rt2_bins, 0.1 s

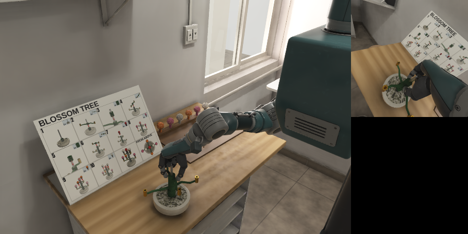R 358 179 124, -4 11 -99, 90 45 1, 14, tips 15 27 124, 15 66 126, 6 45 65, -10 42 58, -22 41 52. Camera -97 619 703, 61 -61 -50, -70 -71 1

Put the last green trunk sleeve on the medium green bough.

0 128 128 128 128 128 128 201 128 128 128 128 128 128 128 127 129 128 128 128 128 128 130
